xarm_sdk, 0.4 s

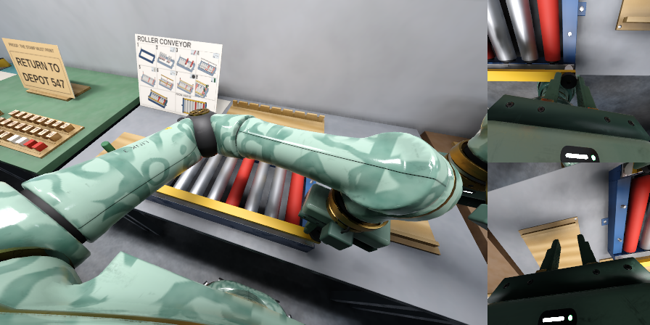R 400 -243 157, 1 -1 -100, 0 100 -1, 33. L 312 -94 119, 1 0 -100, -22 -98 0, 29. Base. Head 17 52. Camera 178 23 467, 59 18 -79, 30 -95 0
right.set_servo_cartesian([399.6, -242.7, 156.8, -179.7, 0.5, 179.8])
right.set_gripper_position(258)
left.set_servo_cartesian([311.6, -94.1, 118.8, -179.8, -0.5, -12.7])
left.set_gripper_position(223)
base.move(0.0, 0.0, 0.0)
head.move(17.3, 51.7)

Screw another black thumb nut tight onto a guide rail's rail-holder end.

right.set_servo_cartesian([399.4, -243.5, 156.6, -179.7, 0.5, 179.8])
left.set_servo_cartesian([310.5, -95.7, 119.3, -179.5, -0.2, -65.3])
left.set_gripper_position(0)
base.move(-0.1, -0.1, 0.0)
head.move(17.2, 51.7)
